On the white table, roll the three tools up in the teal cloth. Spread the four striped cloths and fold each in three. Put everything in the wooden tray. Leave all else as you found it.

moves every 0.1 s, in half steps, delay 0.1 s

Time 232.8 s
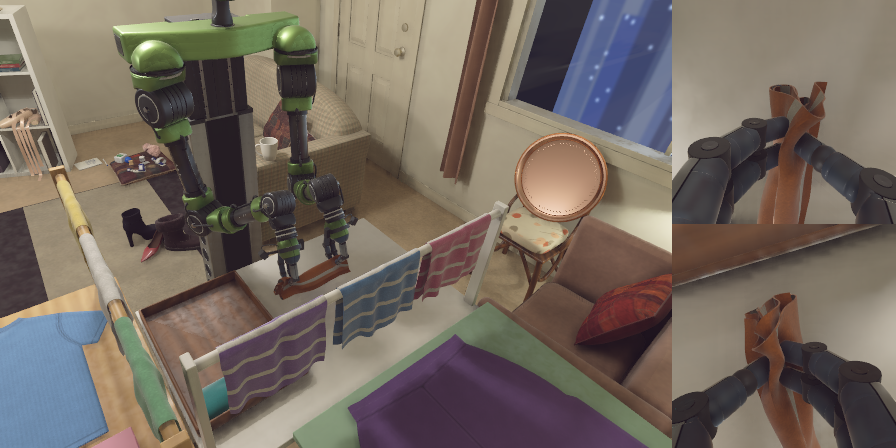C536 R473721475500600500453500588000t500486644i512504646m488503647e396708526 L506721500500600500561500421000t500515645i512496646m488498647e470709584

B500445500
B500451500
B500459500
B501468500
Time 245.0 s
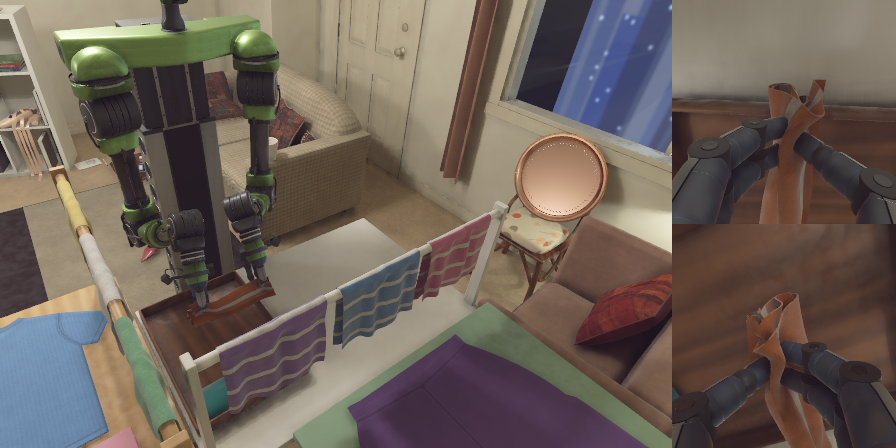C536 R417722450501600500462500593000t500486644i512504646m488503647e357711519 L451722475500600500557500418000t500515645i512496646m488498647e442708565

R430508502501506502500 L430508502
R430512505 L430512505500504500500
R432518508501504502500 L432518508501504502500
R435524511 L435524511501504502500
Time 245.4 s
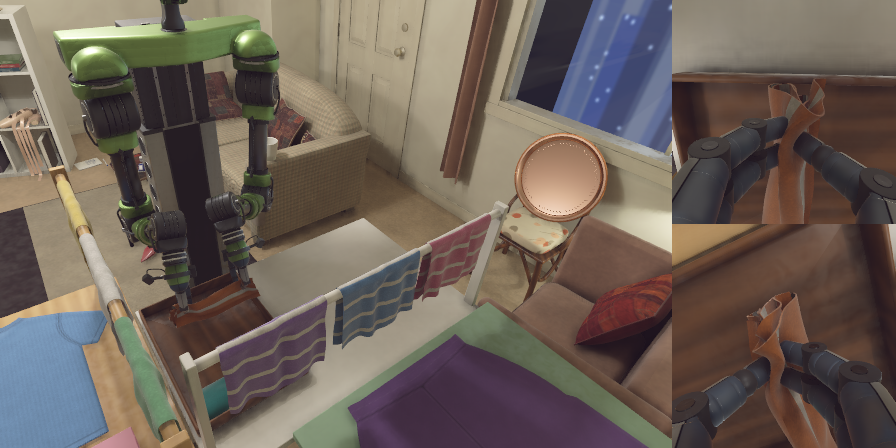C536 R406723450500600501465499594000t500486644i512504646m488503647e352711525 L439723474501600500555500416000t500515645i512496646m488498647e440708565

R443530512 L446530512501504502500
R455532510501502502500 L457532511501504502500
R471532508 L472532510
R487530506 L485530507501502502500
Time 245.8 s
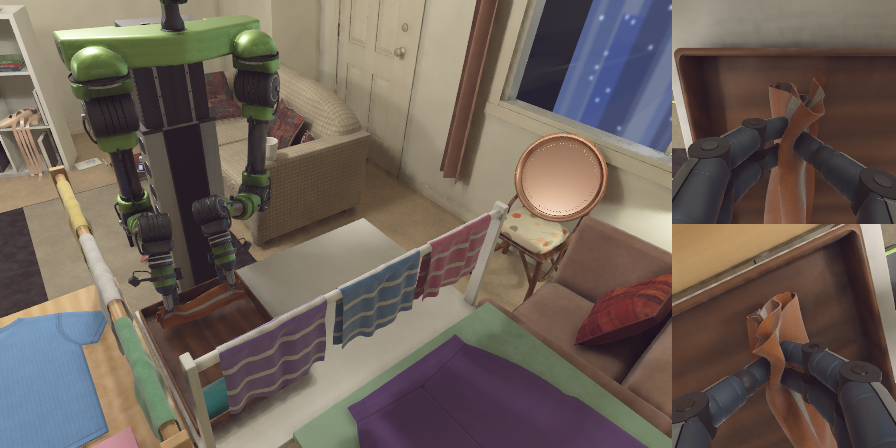C536 R397727451500600501466499594000t500486644i512504646m488503647e348710532 L431727476500600501553501415000t500515645i512496646m488498647e438709567

R495530504 L494530505
R498530501 L500530503
R500530503501500502500 L500530503501500502500
R500530503 L500530503
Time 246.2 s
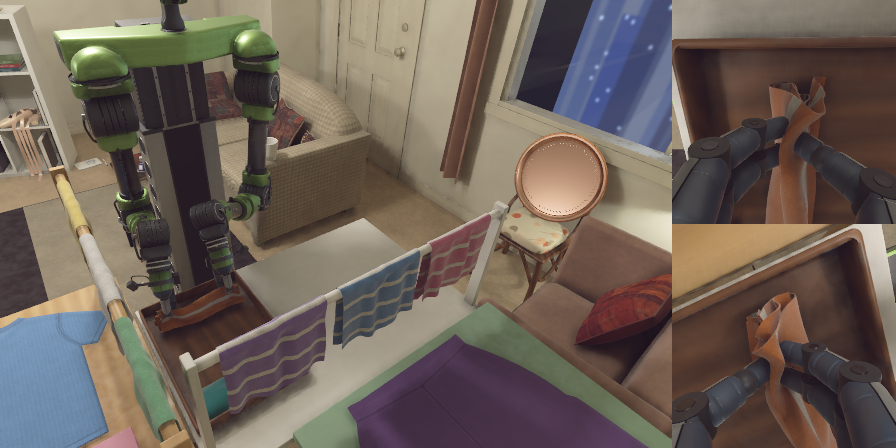C536 R396732451499600502466498594000t500486644i512504646m488503647e347710534 L429732476500600502553502415000t500515645i512496646m488498647e439709569

R500532503 L500532503
R498532501 L501532502
R498528501502500499500 L501528502501500502500
R498522501 L501522502
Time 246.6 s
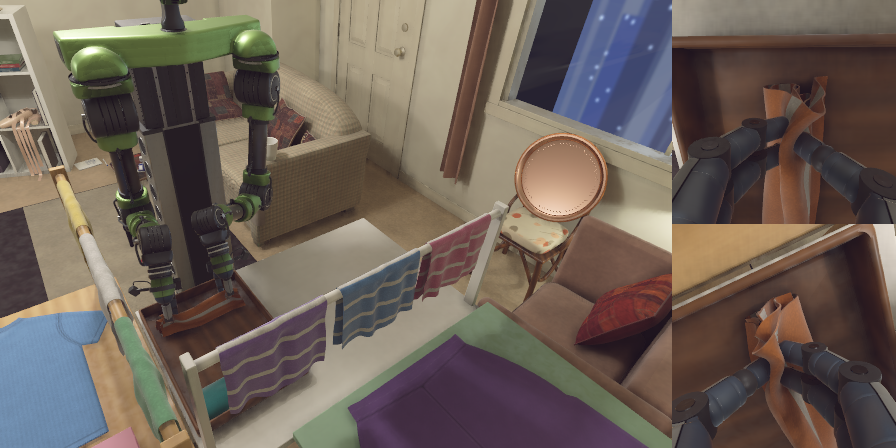C536 R396737451498600503466497594000t500486644i512504646m488503647e346710535 L429737476499600503553503415000t500515645i512496646m488498647e439709570

L500514503
R500508503 L500508503
R500504503
hold
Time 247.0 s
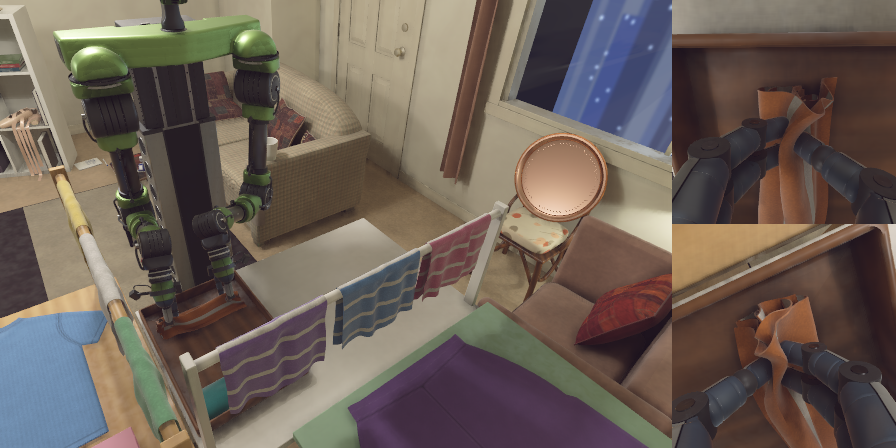C536 R396739451499600503466496594000t500486644i512504646m488503647e346709536 L429739476498600503553504415000t500515644i512496646m488498647e439709570

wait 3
R501500502 L502502503
hold
L504500505
R501502502 L502500503
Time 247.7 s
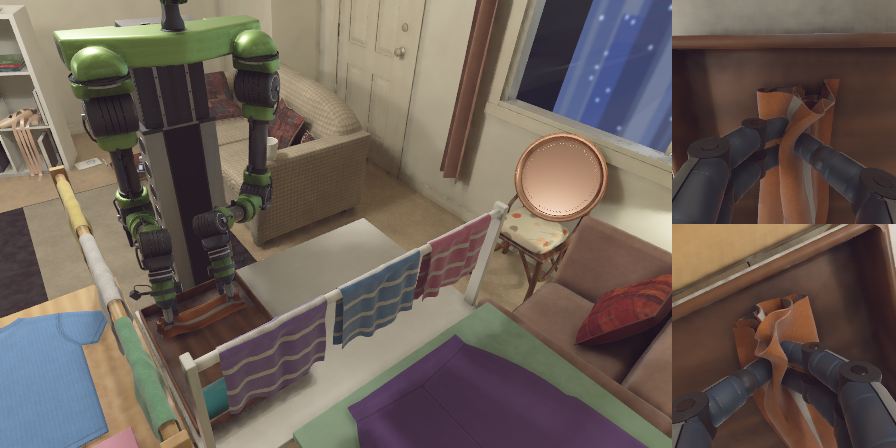C536 R396739451499600503466497594000t500486644i512504646m488503647e346709536 L429739476498600503553504415000t500515644i512496646m488498647e439709570

hold
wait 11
R500504503 L500504503
R500506503 L500506503
R500510503 L500510503
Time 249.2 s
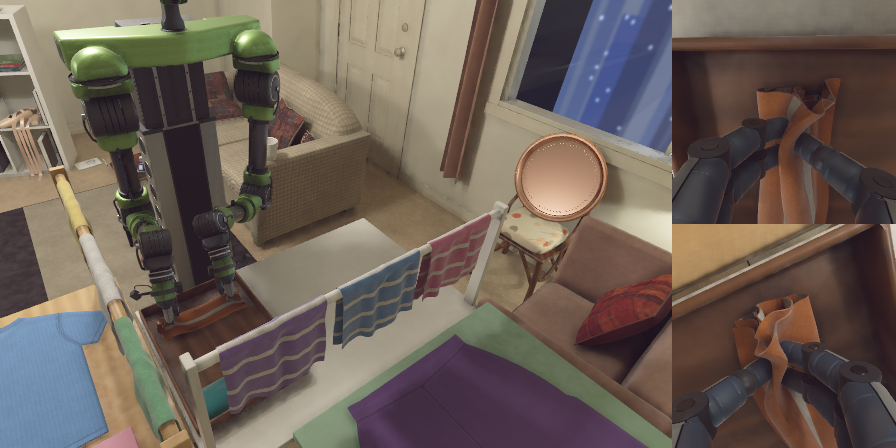C536 R396739452499600503466497594000t500486644i512504646m488503647e346709536 L430739477498600503553504415000t500515644i512496646m488498647e439709570

R500512500501502502500 L501514502
R500514500 L501516502
R500516500 L501516502501500502500
R500518503 L501516502
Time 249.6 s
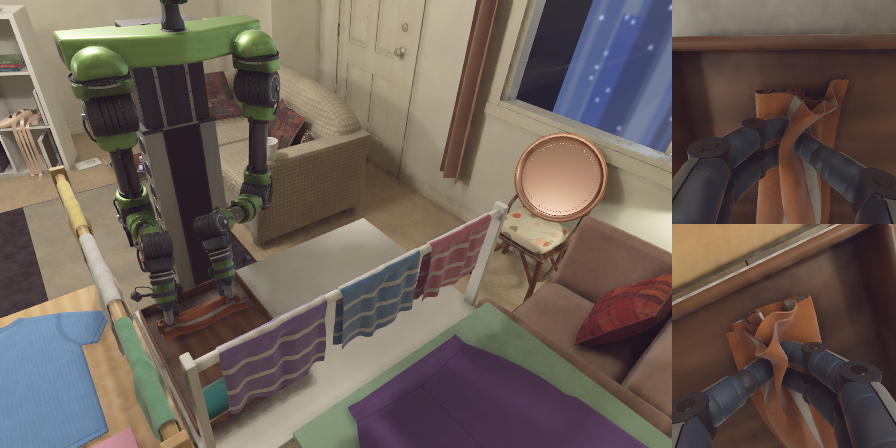C536 R396741451499600504467496594000t500486644i512504646m488503647e346709536 L430741476498600503553504415000t500515644i512496646m488498647e439709571

R500518503501500502500 L500516503
R500514503 L500516503
R500512500 L500516503
Lm500520489
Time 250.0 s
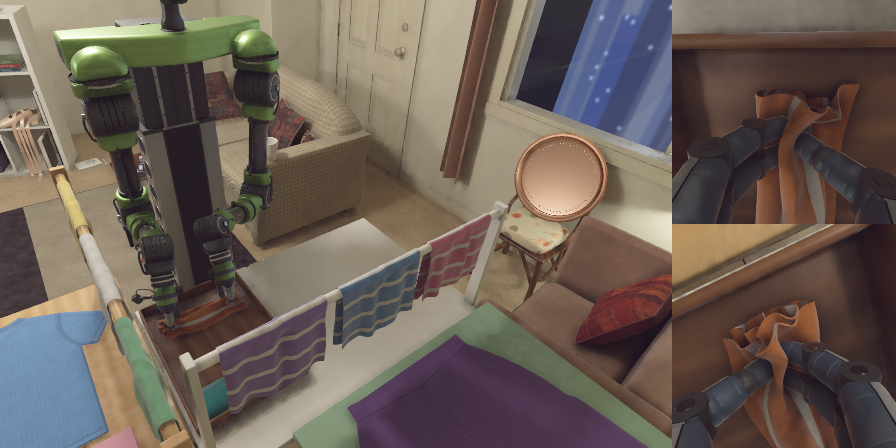C536 R396743452498600505467495594000t500486644i512504646m488503647e346709536 L429743476498600504553504415000t500515644i512496646m488498646e439709571

R500506500500500500500
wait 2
R498506501500500500500t500524488i500482490 L501506504503500500500t500476488i500519489m500519489
Rt500514493i500493495m500491494 Lt500486493i500508494m500507494
Rt500494500i500515500m500515500 Lt500506500i500485500m500484500
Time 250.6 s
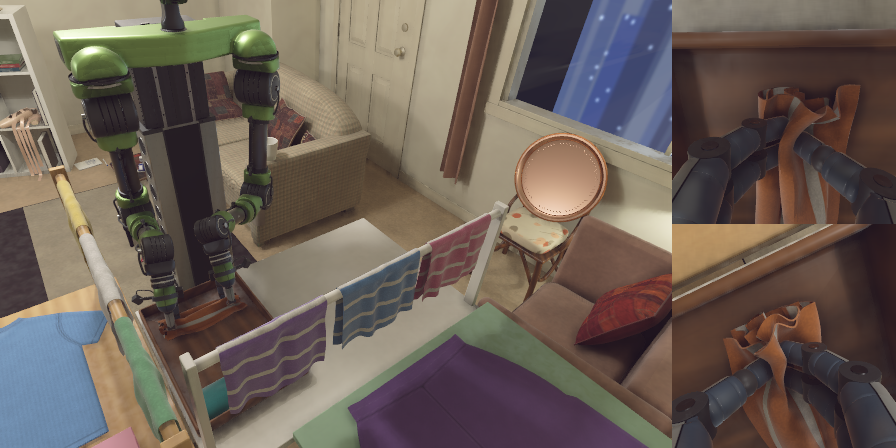C536 R396743452498600505467495594000t500486644i512504646m488503647e346709536 L429743476498600504552505415000t500515644i512496646m488498646e439709571

Rt500479501i500525501m500526500 Lt500521501i500475500m500474500
Rt500475502i500529501m500533500 Lt500525502i500471501m500467501
Rt500476501i500522500m500529499 Lt500519501i500477500m500477500
Rt500484500i500512500m500522498 Lt500510500i500488500m500489500
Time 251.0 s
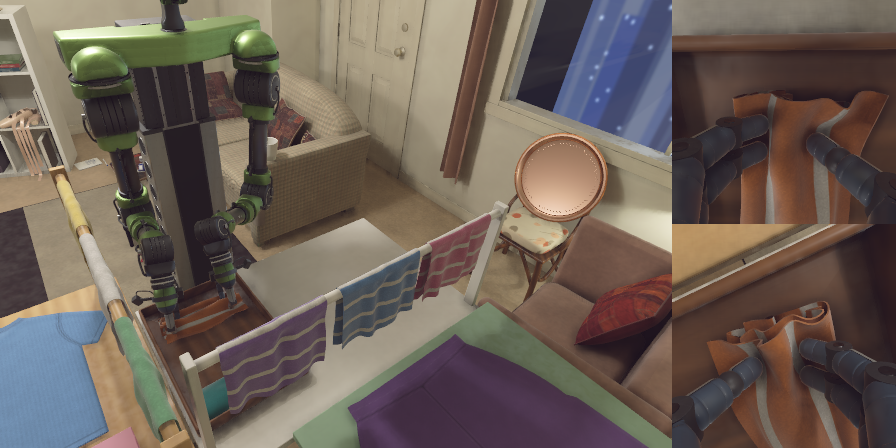C536 R396744451498600505467495594045t500467645i512529647m488530647e346709536 L430744477498600505553505415045t500533645i512471647m488470647e439710571

Rt500489500i500504500m500505500 Lt500505500
Rt500497500i500498500 Li500499500
Rt500513499i500491499m500489500
Rt500525496i500484497m500483498
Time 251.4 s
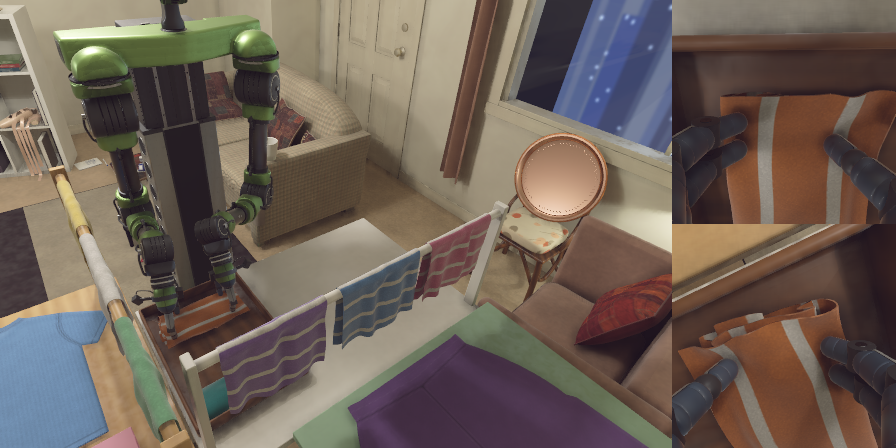C536 R396744451498600505467495594064t500457645i512534647m488540646e346709536 L430744477498600505552505415058t500539645i512464646m488464647e439709571

Rt500531492i500480495m500478496 Li500501500m500501500
Rt500520495i500484496 Lt500494500i500504500m500505500
Rt500507499i500492499m500492499 Lt500489499i500508499m500508499
Rt500498503i500497501m500498501 Lt500488499i500509499m500509499
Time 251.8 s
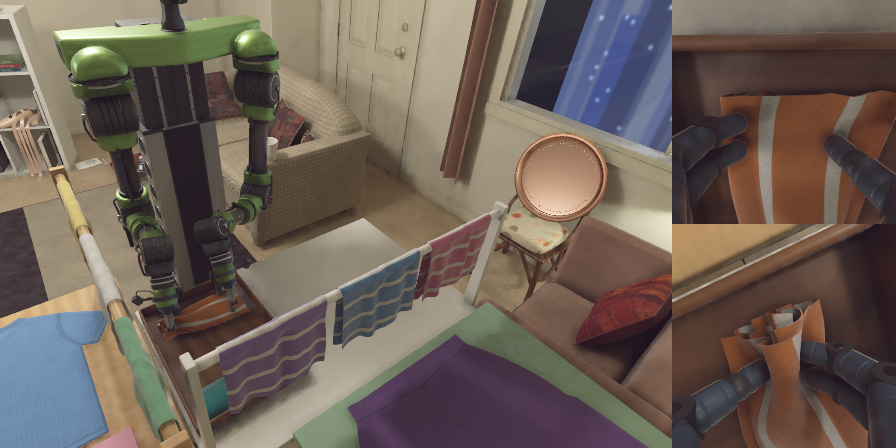C536 R396744451498600505467495594013t500486639i512515642m488519643e346709536 L430744477498600505552505415053t500537645i512466646m488467647e439709571

Rt500496503i500500502m500501502
Rt500496503i500501502m500501502 Li500505500m500504500
Rm500501502 Lm500503500
Rt500497502i500501501m500501501
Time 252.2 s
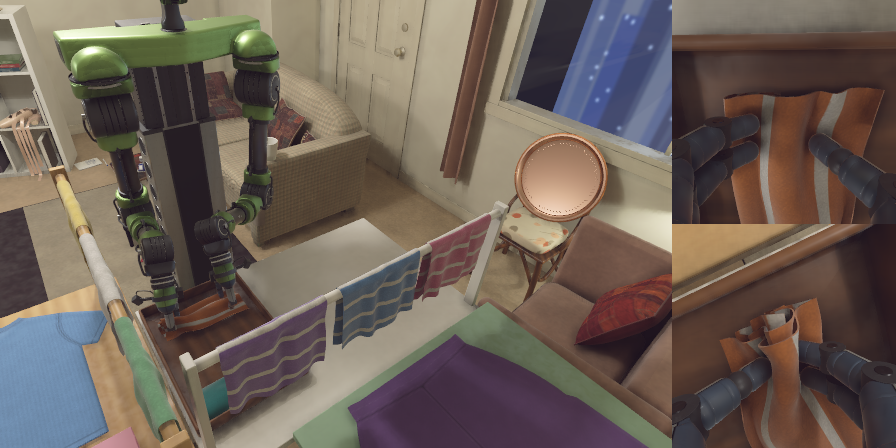C536 R396744451498600505467495594018t500482643i512515645m488520645e346709536 L430744477498600505552505415035t500527644i512474646m488474646e439709571

Ri500501501 Lt500500501
hold
Rt500499501 Li500500501
Lm500500501
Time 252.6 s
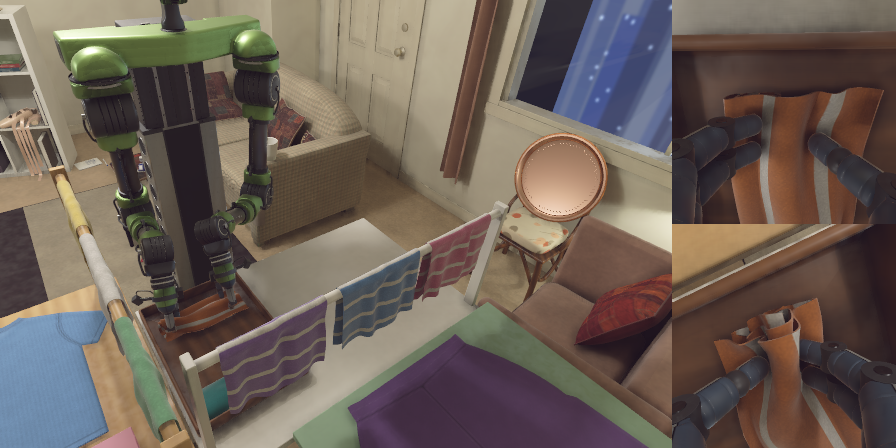C536 R396744451498600505467495594022t500480645i512516646m488520646e346709536 L430744477498600505552505415034t500527645i512475647m488476646e439709571

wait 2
R501500502 L500500500i500501500m500501500
hold
R501498502
L500500503
R500498503m500500501
L500500503
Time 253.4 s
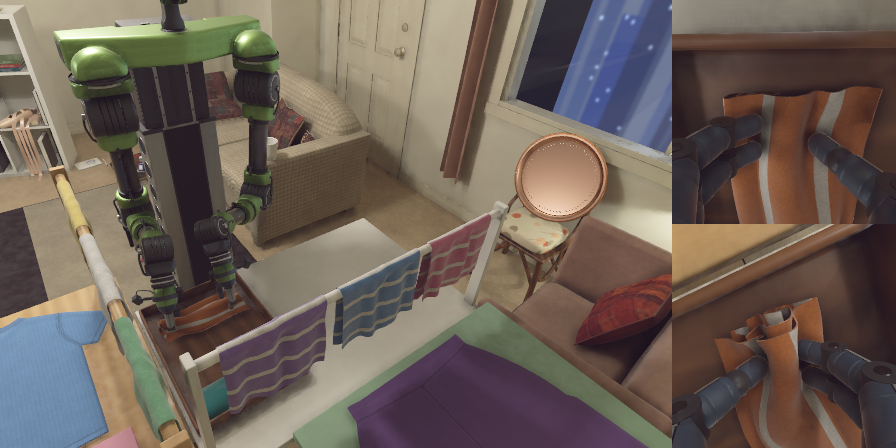C536 R396743451498600505467495594022t500479645i512516646m488520646e346709536 L430744477498600505553505415034t500527645i512476647m488476647e439709571

hold
Lt500503500i500495500m500495500
Lt500510500i500488500m500488500
hold
hold
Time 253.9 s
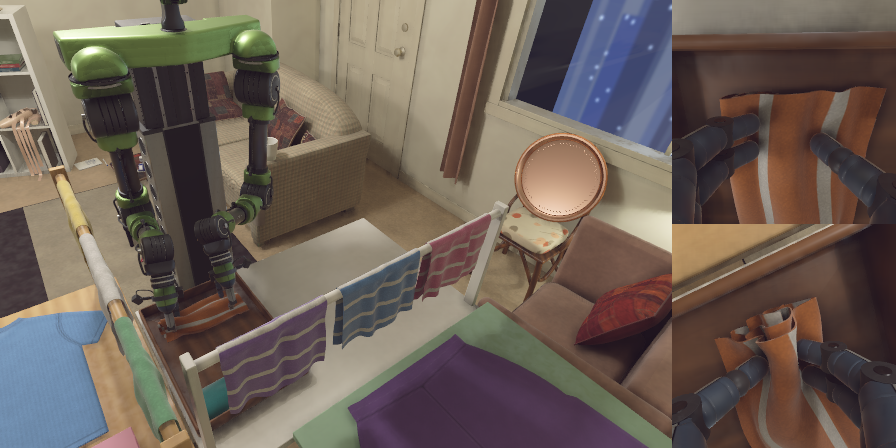C536 R396743452498600505467495594022t500479645i512516646m488520647e346709536 L430743477498600505552505415047t500533645i512469647m488469647e439709571

hold
hold
Lm500499500
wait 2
Rt500498500i500502501m500502500
Rt500491500i500510501m500508500
R498502501t500484501i500519501m500516500
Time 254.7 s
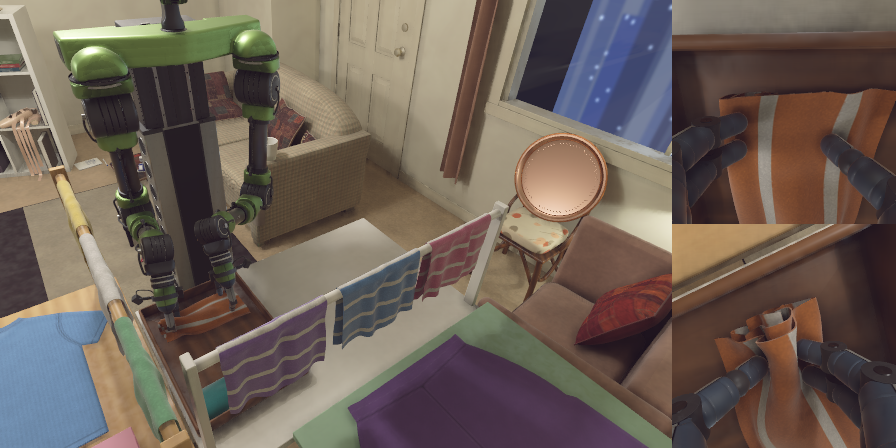C536 R396743452498600505467495594024t500478645i512517646m488521647e346709536 L430743477498600505552505415055t500537645i512464647m488464647e439709571

Rt500483500i500520500m500516500
hold
hold
R501502502
